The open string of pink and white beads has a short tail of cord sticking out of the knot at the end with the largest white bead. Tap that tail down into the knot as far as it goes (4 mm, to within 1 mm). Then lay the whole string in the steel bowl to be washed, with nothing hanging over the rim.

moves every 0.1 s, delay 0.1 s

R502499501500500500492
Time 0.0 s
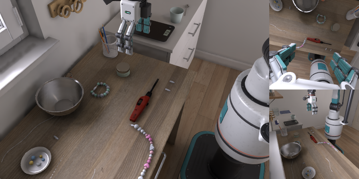C548 R499620410500600500544500590120e616526405

R502504500
R502511499500501500474
R503522498
R504534497500502500477
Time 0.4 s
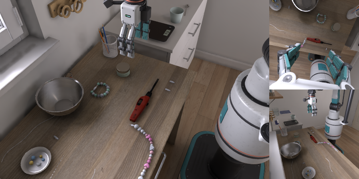C548 R500624410500600500545500590094e615526405

R505541494500503500500
R505544490500503500479
R505544484500503500500
R506543480500502500484
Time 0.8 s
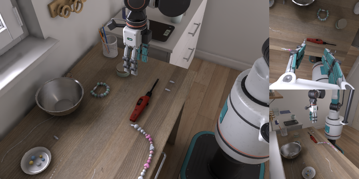C548 R501643406500600500548500588063e608527405

R506541477500502500500
R505540475499503500484
R505540474499503500500
R505540475500502500496
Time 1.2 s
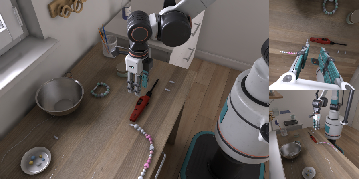C548 R503663395500600500552500586037e597530402

R505541477500502500500
R504542479499502500500
R504541483499502500500
R503539487
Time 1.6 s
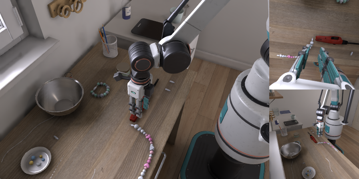C548 R504682385500600500554500584036e583536398

R503531492500501500500
R502520495
R502510497
R501504499
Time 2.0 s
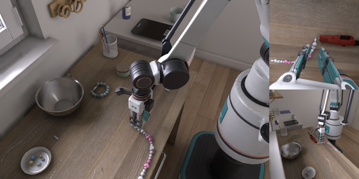C548 R505695382500600500555500583036e571544394

hold
hold
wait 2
R502498501
R502497501
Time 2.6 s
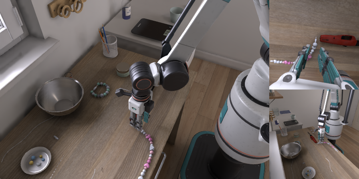C548 R505695381500600500555500583036e570545393

hold
hold
R501500500
R501507501
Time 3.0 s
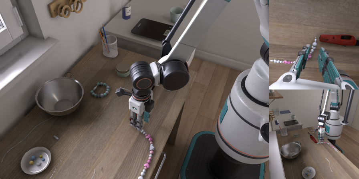C548 R505695382500600500555500583036e570544393

R501515501
R500517501
R500515501
R501512501
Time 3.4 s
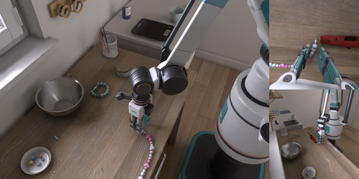C548 R505702382500600500555500583036e565548393

R502510500
R501505500
hold
hold
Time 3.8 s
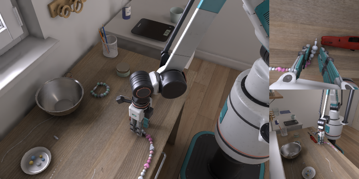C548 R505706382500600500555500583036e561552392

R501498501500499500489
hold
R501499500
hold
hold
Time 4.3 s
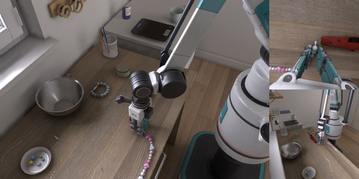C548 R505706382500600500555500584025e561552392

hold
R501498501500500500475
hold
hold
hold
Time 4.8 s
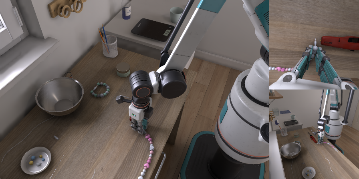C548 R505706382500600500555500584018e561552392

R501496500
R501492499
R501487499
R500485499
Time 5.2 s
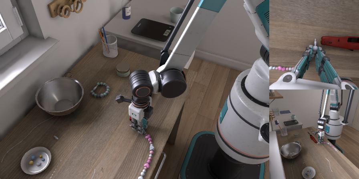C548 R505704382500600500555499584018e562551392

R500485499
R500487499
R500491499
R501495500
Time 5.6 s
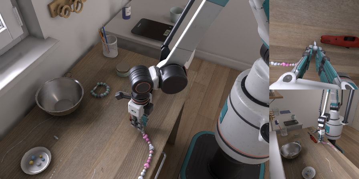C548 R504699381500600500555499584018e567547393

hold
hold
hold
hold
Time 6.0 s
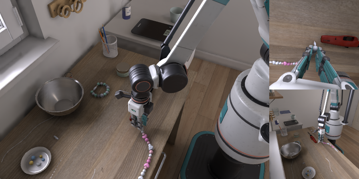C548 R504698381500600500555500584018e568546393

hold
R500499500496501495500
R499499500492501489500
R498498501491500486500
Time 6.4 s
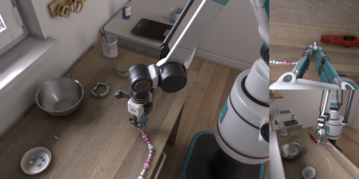C548 R504698381503600498555500583018e567547393

R498498501491500486500
R498498500491500486500
R498498501491500487500
R499499501491500487500
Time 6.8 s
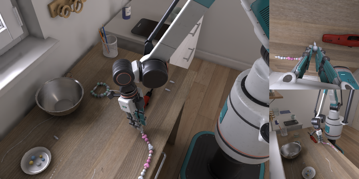C548 R503698381524596484555500583018e560552398

R499500501492500489500
R500502501496500493500
R501504500
R501503500
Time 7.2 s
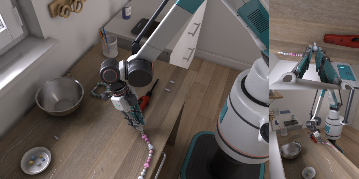C548 R502698381539589475555500583018e553559401

hold
hold
R501499500
hold
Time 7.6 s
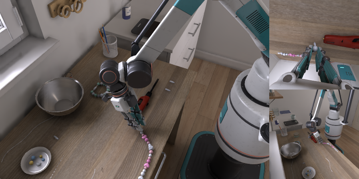C548 R502699381539589475555500583018e552560401

hold
hold
R501501500
R501504500
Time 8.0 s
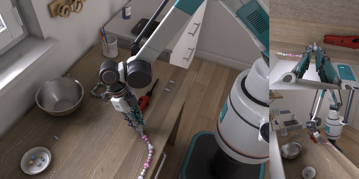C548 R502699381539589475555500583018e552560401

R501506500
R501507499
R501506499
hold
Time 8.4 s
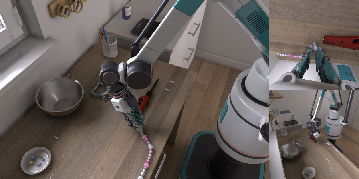C548 R502700382539589475555499583018e551561401

hold
hold
hold
hold
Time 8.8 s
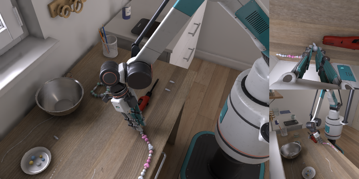C548 R502701382539589476555499583018e551561401

hold
R501494497
R502486495
R507479494500500502500
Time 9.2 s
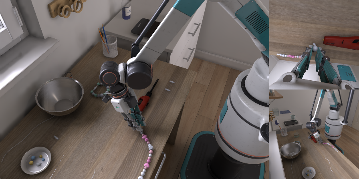C548 R502700381539589475555499583018e551561400

R510475491501500503500
R510467488502500503500
R508460487502500503500
R508455486502500504500
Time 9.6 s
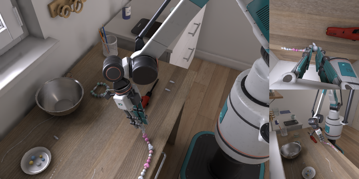C548 R505689377536590477555500584018e561551398

R507452485502500505500
R504451487503500505500
R499452492503500505500
R493452497502500505500
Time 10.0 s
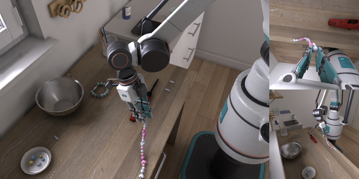C548 R507669371530594481555500584018e578539397

R487451502502500505500
R482451507503500505500
R478453511503500505500
R473457513503500505500
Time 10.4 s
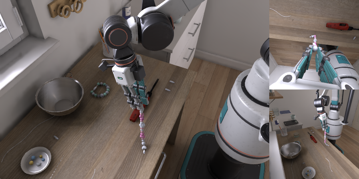C548 R502648371523596485555500584018e591533398

R470460516503500505500
R467463518503500505500
R464467520503500505500
R461473521503501505500
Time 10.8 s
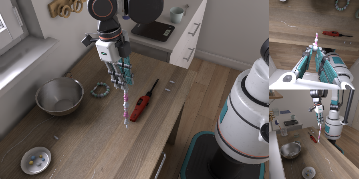C548 R489631377516598489554500584018e592532399

R459478522503501505500
R457482523503500504500
R455486525502500504500
R453490526502500505500
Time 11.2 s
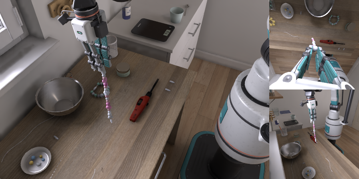C548 R471621386511599494555499584018e583536401

R453492525503500505500
R453493525503500504500
R454494525502500504500
R456494525502500504500
